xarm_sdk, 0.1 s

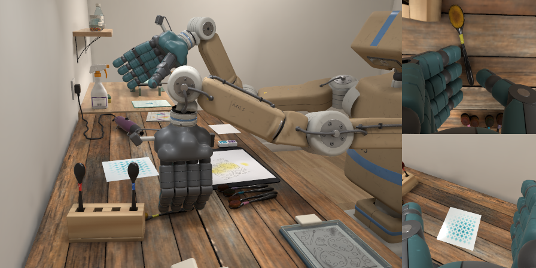R 837 -204 275, 78 32 -53, 38 -92 1, 156, tips 0 -97 180, 43 93 184, 14 93 184, -14 93 184, -43 93 184. L 774 136 44, 4 -1 -100, 4 -100 1, 23, tips 0 26 180, 43 -23 183, 14 -23 183, -14 -23 183, -43 -23 183. Camera 904 857 433, -23 -92 -30, -97 23 3
right.set_servo_cartesian([837.1, -203.7, 274.7, 179.4, -57.7, 23.0])
right.set_gripper_position(850)
right.move_thumb(0.0, -96.6, 180.4)
right.move_index(42.7, 92.7, 183.6)
right.move_middle(14.2, 92.7, 183.6)
right.move_ring(-14.2, 92.7, 183.6)
right.move_little(-42.7, 92.7, 183.6)
left.set_servo_cartesian([773.7, 136.2, 43.9, 179.4, -2.0, 2.3])
left.set_gripper_position(126)
left.move_thumb(0.0, 26.0, 180.0)
left.move_index(42.7, -23.0, 183.2)
left.move_middle(14.2, -23.0, 183.2)
left.move_ring(-14.2, -23.0, 183.2)
left.move_little(-42.7, -23.0, 183.2)

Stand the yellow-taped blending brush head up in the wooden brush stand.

right.set_servo_cartesian([837.3, -203.6, 274.4, 179.4, -57.7, 23.0])
right.move_thumb(0.0, -96.8, 180.1)
right.move_index(42.7, 93.1, 183.4)
right.move_middle(14.2, 93.1, 183.4)
right.move_ring(-14.2, 93.1, 183.4)
right.move_little(-42.7, 93.1, 183.4)
left.set_servo_cartesian([772.3, 138.0, 42.3, 179.5, -1.7, 2.6])
left.set_gripper_position(129)
left.move_thumb(0.0, 26.2, 179.9)
left.move_index(42.7, -22.9, 183.1)
left.move_middle(14.2, -22.9, 183.1)
left.move_ring(-14.2, -22.9, 183.1)
left.move_little(-42.7, -22.5, 183.1)
